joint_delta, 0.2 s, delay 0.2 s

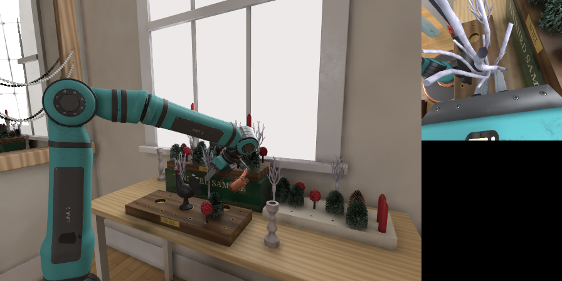R joints 29 0 109 34 99 50, 549 -132 160, -9 69 -72, 99 13 0, 12. Camera -162 -694 445, 78 60 -15, 61 -79 -2

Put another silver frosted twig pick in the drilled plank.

R500501507499492497496
